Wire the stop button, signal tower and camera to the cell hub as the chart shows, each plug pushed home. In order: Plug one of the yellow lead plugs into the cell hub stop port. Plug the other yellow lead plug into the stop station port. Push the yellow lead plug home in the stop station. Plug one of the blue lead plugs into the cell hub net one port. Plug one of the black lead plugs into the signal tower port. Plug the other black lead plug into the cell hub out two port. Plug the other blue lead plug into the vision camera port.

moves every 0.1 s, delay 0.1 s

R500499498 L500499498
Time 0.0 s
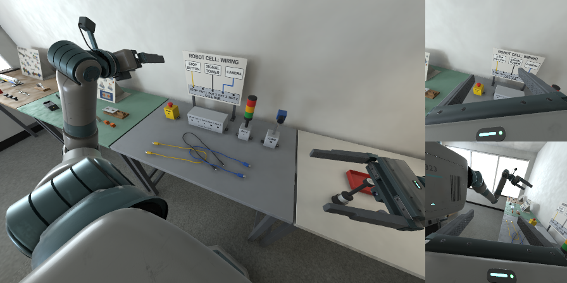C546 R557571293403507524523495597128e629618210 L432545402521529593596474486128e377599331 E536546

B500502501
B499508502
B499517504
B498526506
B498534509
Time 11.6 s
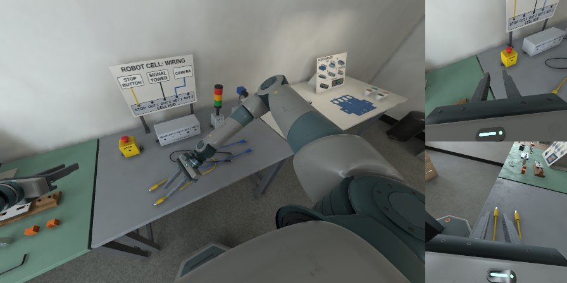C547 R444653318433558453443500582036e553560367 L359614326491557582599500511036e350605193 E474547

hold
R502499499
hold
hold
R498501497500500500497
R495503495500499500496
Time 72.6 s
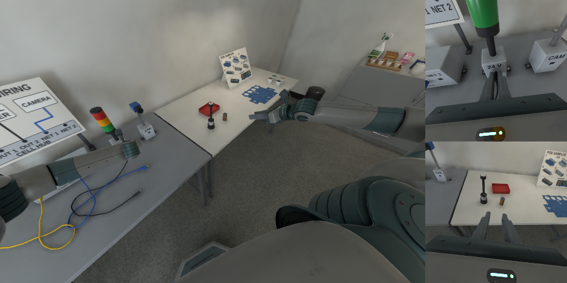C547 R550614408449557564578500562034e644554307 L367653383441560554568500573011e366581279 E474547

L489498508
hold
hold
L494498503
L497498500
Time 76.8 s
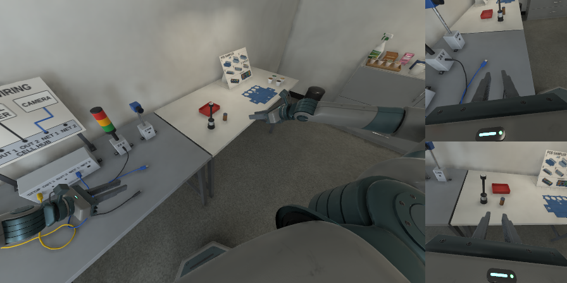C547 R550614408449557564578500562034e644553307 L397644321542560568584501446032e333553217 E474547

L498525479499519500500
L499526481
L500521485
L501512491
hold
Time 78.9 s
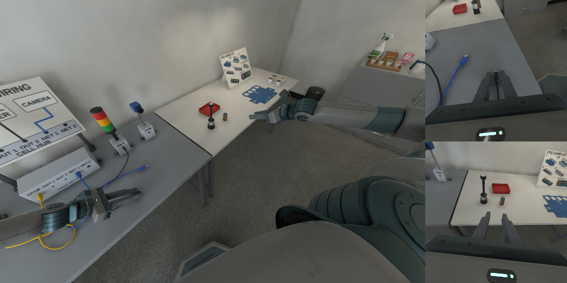C547 R551614408449557564578500562034e644553307 L406664322556561556570500429028e336566229 E474547

L500500499500500500472
hold
hold
L500499499
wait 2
L497488499
L493477500500499500500
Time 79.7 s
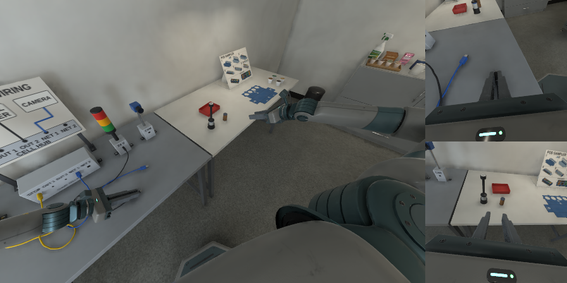C547 R551614408449557564578500562034e644553307 L406664322556561556571500429010e336566229 E474547

L481464503500493500500
L471458505500487500500
L465459507500480500500
L465464508500477500500
L465470508500475500500
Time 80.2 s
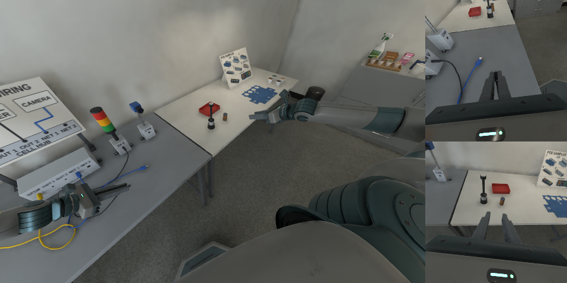C547 R550614408449557564578500562034e644554307 L397650324547561564580500440010e334556224 E474547

L464474508500474500500
L463476507500474500500e498502474
L463478506501474500500e499504479
L461480505501474500500e499506480
L460481505501474501500
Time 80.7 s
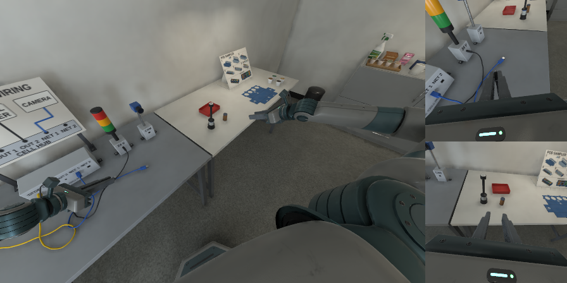C547 R550614408449557564578500562034e644553307 L382641327522561576596500472010e333553214 E474547

L459485504500474500500
L458488502500474500500
L457492499500474500500
L457495496500474501500
L458500490500474501500
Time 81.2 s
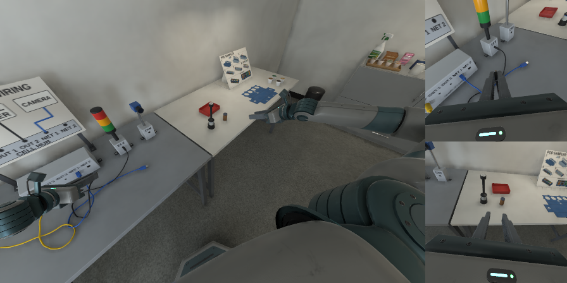C547 R550614408449557564578500562034e644553307 L365635329494561579600500508010e333555209 E474547

L460505486501474501500
L462511483501474500500
L464516483501474500500
L465521486500474500500
L465524489500474500500
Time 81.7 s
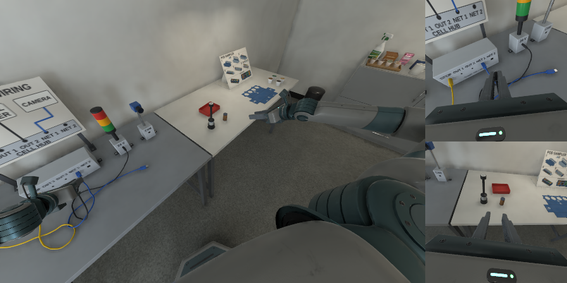C547 R550614408449557564578500562034e644553307 L350639323466561572591500543010e333559209 E474547

L464527493500473501500
L462528497500475501500e505516534
L456526506500479501500e505513532
L452522514500486500500
L458514519500492500500
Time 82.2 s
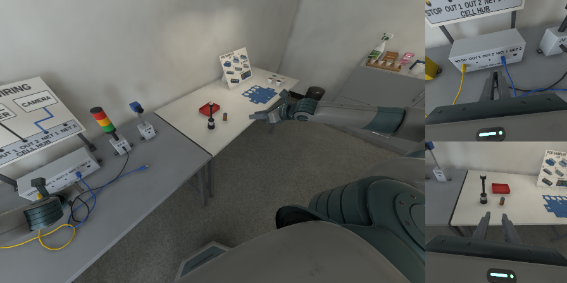C547 R550614408449557564578500562034e644553307 L334650323444560557571500570011e335566219 E474547

L469507518
L482502512
L492499506
L498498501500500500500
hold
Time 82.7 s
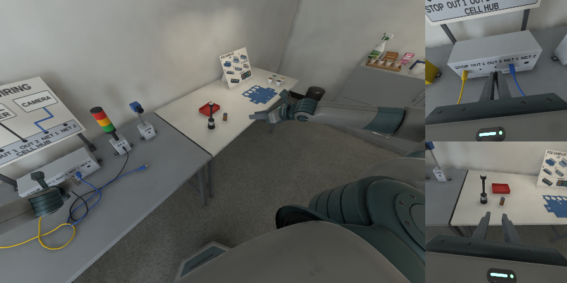C547 R551614408449557564578500562034e644553307 L324653328442561554568500573011e336567225 E474547

L500499499
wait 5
L498500500
L497500502
L496500503
L495500504
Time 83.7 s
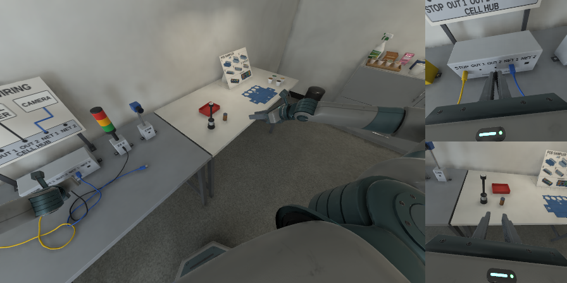C547 R551614408449557564578500562034e644553307 L323653329442561554568500574011e336567225 E474547

L494499505
L493499505
L493499506
L492499506
L491499506
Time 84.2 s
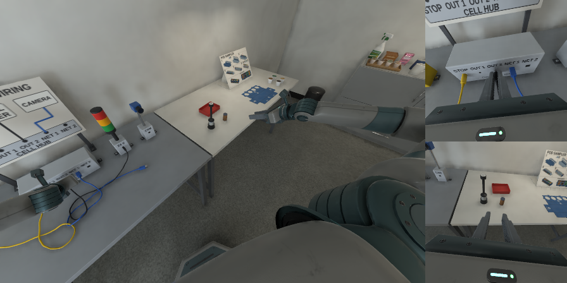C547 R550614408449557564578500562034e644554307 L321653331442561554568500573011e336567226 E474547

L490499507
L490500508
L489500508
hold
L493499505
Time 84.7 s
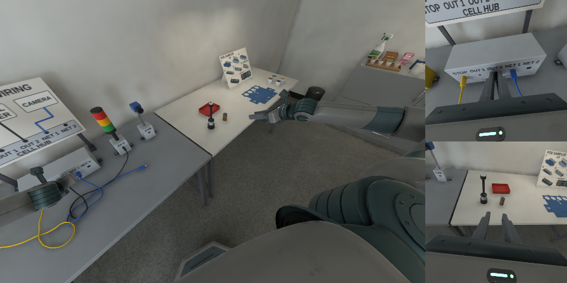C547 R550614408449557564578500562034e643553308 L319653333442562553568500573011e336567228 E474547

L495499503
L497499501
L499499499
L500499498
L501499498
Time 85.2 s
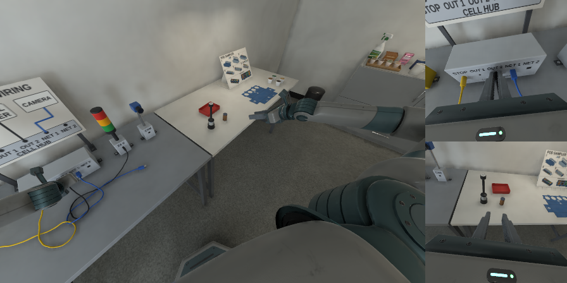C547 R550614408449557564578500562034e644553308 L320653332442562553568500573011e336567228 E474547

hold
hold
hold
hold
L500499499500500500517
hold
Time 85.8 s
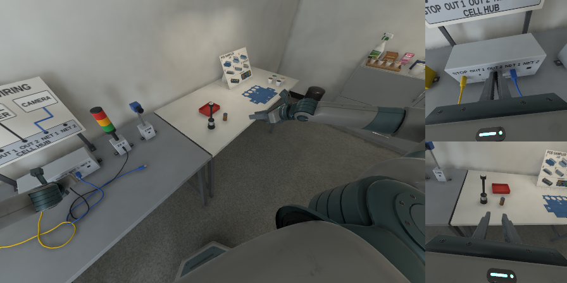C547 R551614408449557564578500562034e644554307 L320653332442561554568500574011e336567227 E474547

hold
hold
L501498499500500500508
L507490495
L515481491500501500500
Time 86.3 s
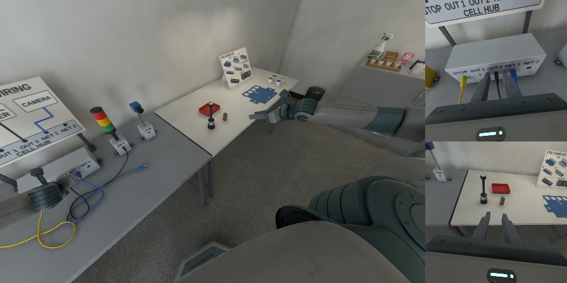C547 R551614408449557564578500562034e644553307 L320653332442561554568500574036e336567227 E474547

L525474489501507500500
L532472491501515500500
L534477494501521500500e494482472
L531482498501525500500e495484471
L529488502501526500500
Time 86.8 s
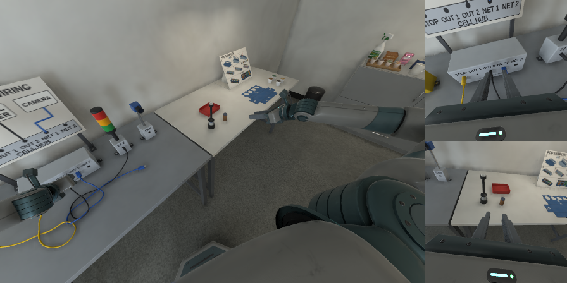C547 R551614408449557564578500562034e644554307 L331644329451560563578500562036e334563220 E474547

L528491504501526500500
L528492505501526499500
L529493505501526499500
L529494507501527499500
L529495508501527500500
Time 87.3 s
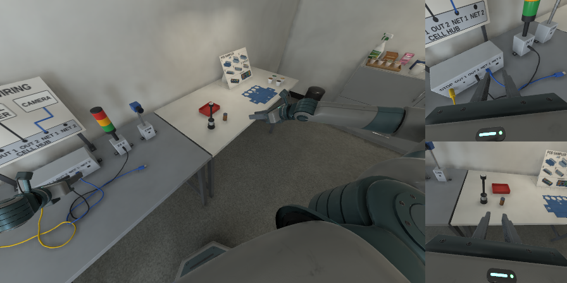C547 R550614408449557564578500562034e644554307 L342641331476560577595499530036e333558210 E474547

L529496509501527500500
L529497509501526500500
L530498510501526499500
L529499511501526499500
L529500511500526499500
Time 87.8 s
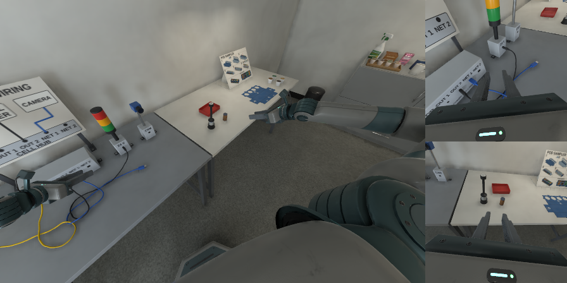C547 R551614408449557564578500562034e644554307 L354640335506559581600499494036e333555210 E474547

L529500512500527500500
L528501512501526500500
L528502512501526500500
L527503512501526500500
L526503512501526500500
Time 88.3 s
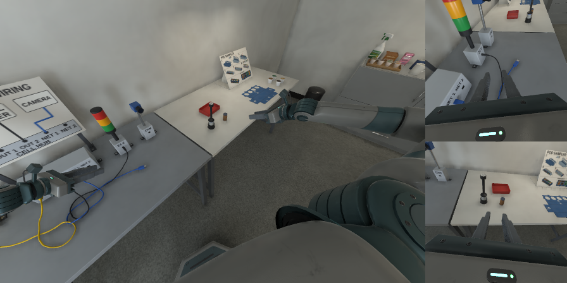C547 R551614408449557564578500562034e644553307 L365640340534558574591499459036e334549222 E474547

L525504512501526500500
Re499500501 L524506512500526500500e510514539
L523506511500526500500e511521539
L522508510500526500500e513523540
Re499499502 L520509510501526500500e517522546
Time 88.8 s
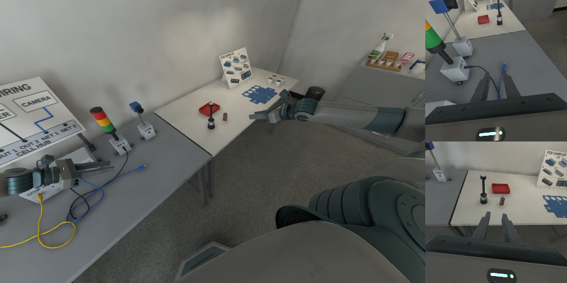C547 R551614408449557564578500562034e644554307 L375643346559557557570499429036e337552237 E474547

L520511510501526500500
L522515512501525500500
L524521512501522500500
L522523511500515500500
L518522508
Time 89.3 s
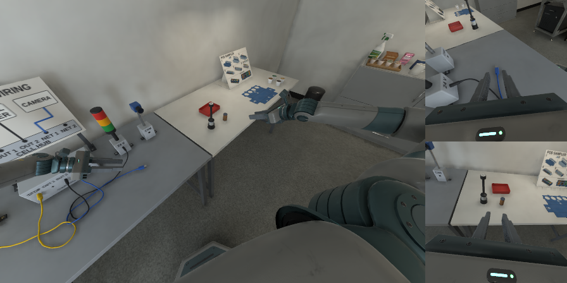C547 R551614407449557564578500562034e644554307 L384649351575557534541500409036e345561256 E474547

L511515504
hold
L501502500501500500500
hold
hold
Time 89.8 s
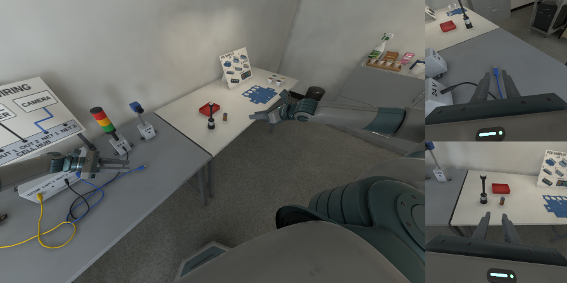C547 R551614407449557564578500562034e644554307 L387654352576557531537500407036e350567262 E474547

hold
L503500500
L507502501500499500496
L514505504500498500500
L519508507500496500500
L522511509500496500500e506506508
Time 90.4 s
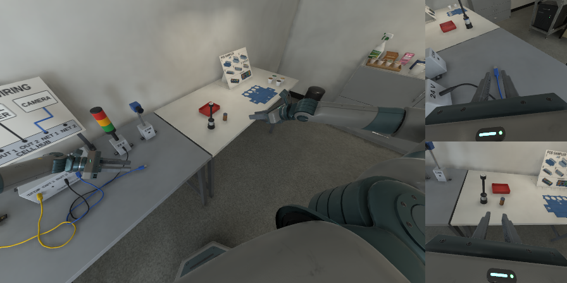C547 R551614407449557564578500562034e644554307 L389655353576557531538500407032e350568263 E474547

L523514510500496500500e508508509
L519516508500497500500e509511510
L515517506e510514510
L508515503e508515506
L504512501e507512506
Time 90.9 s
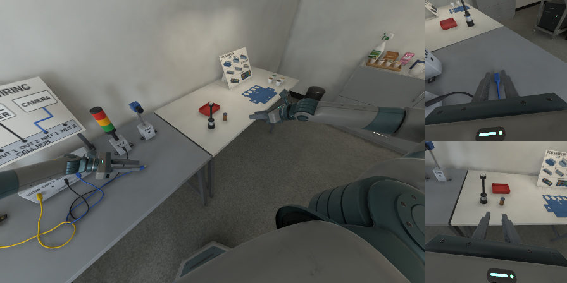C547 R551614407449557564578500562034e644554307 L397661357575557535542500409032e352571265 E474547

Le504508503
hold
L500500498
L500499498501500500468
hold
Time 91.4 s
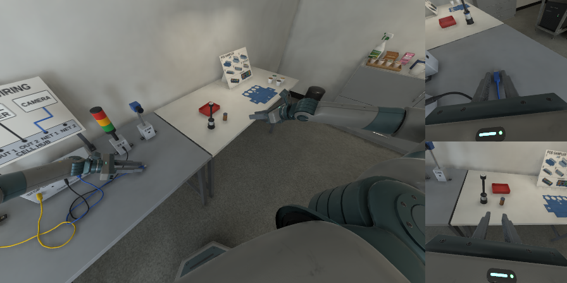C547 R551614407449557564578500562034e644554306 L399664357574557535543500409032e354573266 E474547

hold
hold
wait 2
L500489501499499499500
L501478504499498499500
L502468509499491499500
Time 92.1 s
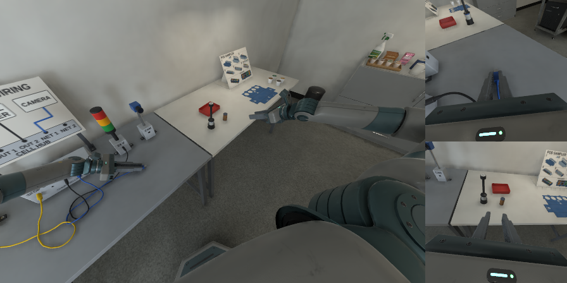C547 R551614407449557564578500562034e644554307 L399663357575557535543500410015e353573266 E474547

L503465513500484500500e486470488
L503469514500478500500
L503474514500476500500
L502480514500475500500
L503482516500474500500
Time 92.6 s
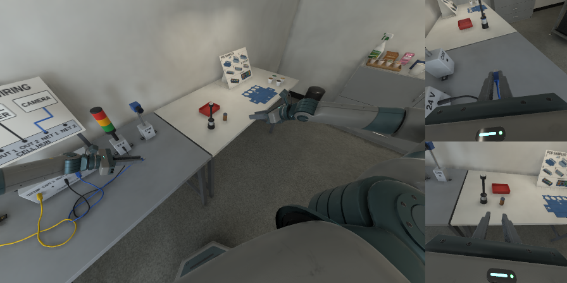C547 R551614407449557564578500562034e644554307 L400652363566557549561499420015e348563261 E474547

L503484516500474500500
L504484517501474500500
L503486518501474500500
L504488518501474500500
L504490520500474500500
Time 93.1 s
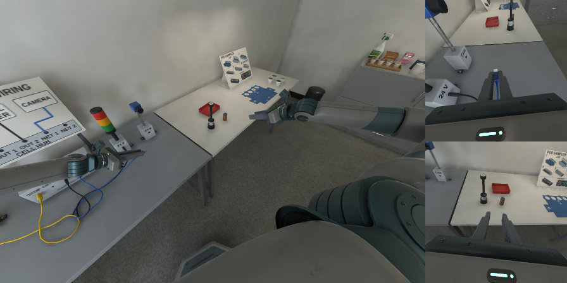C547 R551614407449557564578500562034e644554307 L401646370544557570585500447015e346558258 E474547

L504492520500474500500e510508516
L505494521500474500500e514513521
L505495521500474500500
L505497521500474500500
L505498520500474500500
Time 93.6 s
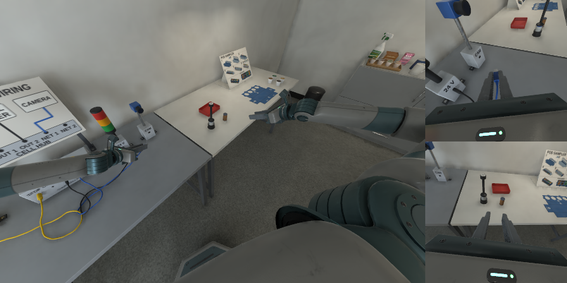C547 R551614407449557564578500562034e644554307 L403643379517557580598499480015e350561264 E474547

L505501520500474500500
L504501521501474501500
L504504521500473501500
L504505520500473501500
L505507519500473500500
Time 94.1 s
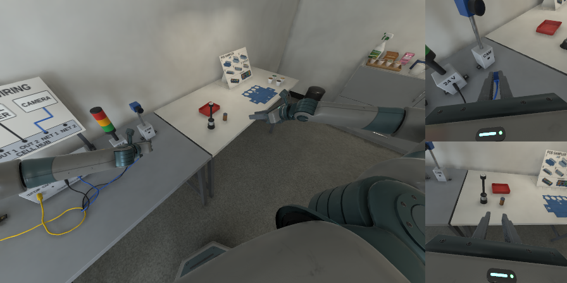C547 R550614407449557564578500562034e644554307 L405643387487557581599499516015e361567277 E474547

L504508519500474500500
L504509518501474501500
L504511518500474501500
L503512518501474501500
L501513520500474500500
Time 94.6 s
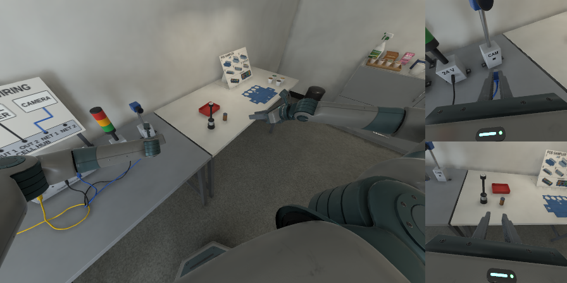C547 R550614407449557564578500562034e644554307 L406647395459557571586500550015e379575291 E474547

L493513527500478500500
L485512533500483500500
L479509531501490500500
L479504525501495500500
L485500515
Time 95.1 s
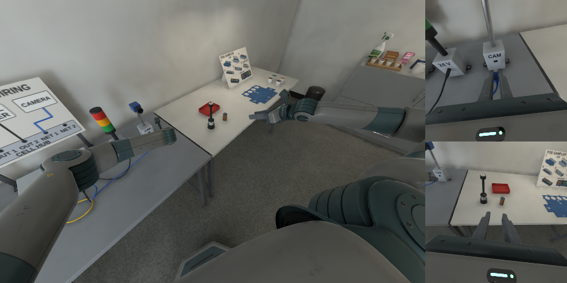C547 R550614407449557564578500562034e644554306 L403653406440558556568500573015e401583301 E474547

hold
hold
hold
L499499499
hold
hold
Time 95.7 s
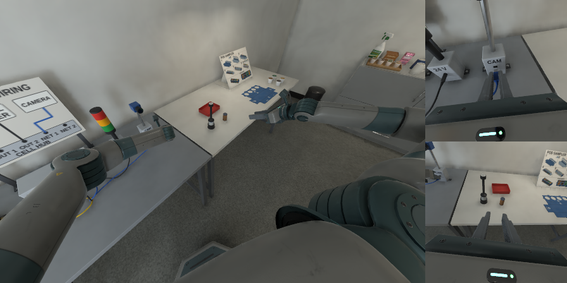C547 R550614407449557564578500562034e644554306 L400653410440557555568500574015e404583302 E474547

hold
hold
L499499498
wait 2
L498498500
L497497501
L496497503
L495497503
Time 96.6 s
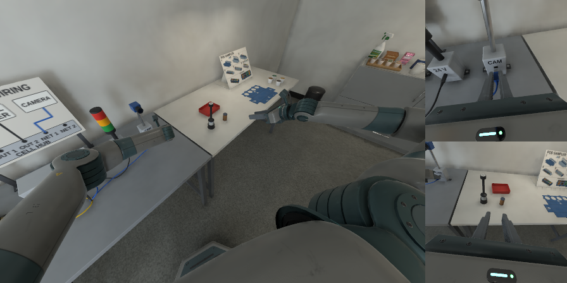C547 R550614407449557564578500562034e644554306 L399653411439557555567500574015e404583302 E474547

L495498504
L494498504
L493498505
L492498505
L491499506
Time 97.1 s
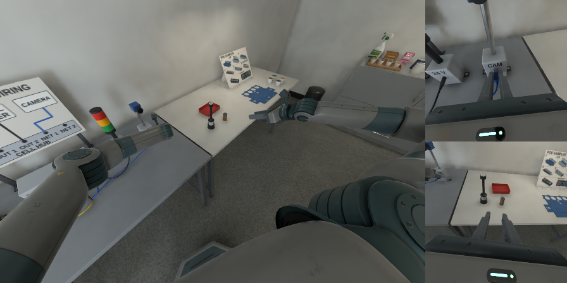C547 R550614407449557564578500562034e644554306 L397653413440558555568500574015e405583303 E474547

L490499507
L490499507
L488499508
L488499508
L491499505
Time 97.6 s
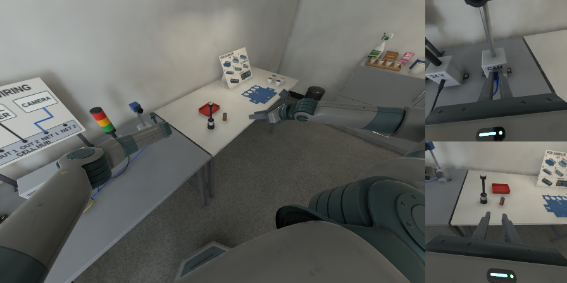C547 R550614408449557564578500562034e643554307 L395653415440558554567500574015e406583304 E474547

L493499503
L496499501
L498499499
L499499498
hold
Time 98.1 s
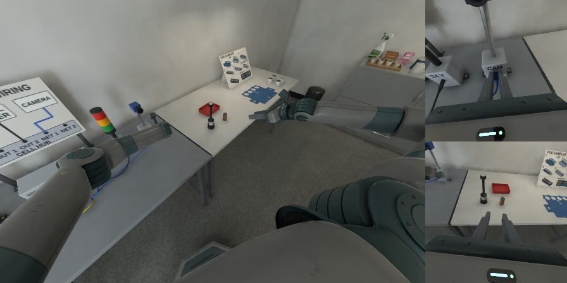C547 R550614408449557564578500562034e643554307 L396653415440558555567500574015e406583304 E474547

hold
hold
hold
hold
L499499498500500500517
hold
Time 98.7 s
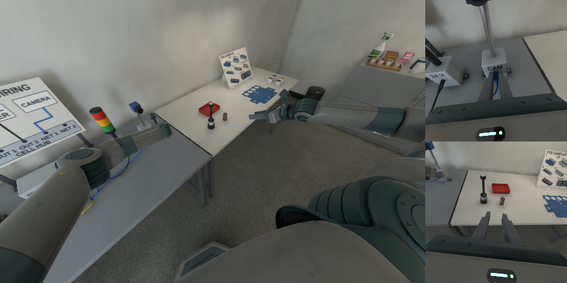C547 R550614407449557564578500562034e644554306 L396653414440557555568500574015e406583303 E474547

L499499498
hold
L500497498
L504489494e497492502
L507480488
L508468474
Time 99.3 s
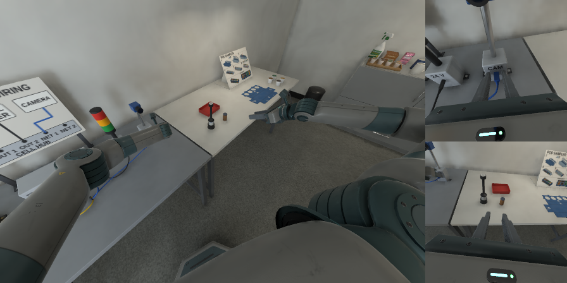C547 R550614407449557564578500562034e644554306 L396653414440557555568500574032e405583303 E474547

L505462460
L498463445
L491467437500500500500
L485475433500502500500
L481480432500504500500e441483463
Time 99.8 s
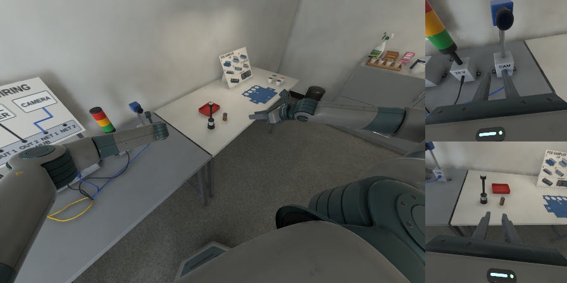C547 R550614407449557564578500562034e644554306 L397640399440557556568500573032e387574297 E474547

L479483431500506500500
L478484431500507500500
L478486430499508500500
L478486431499508500500
L478486431499509500500
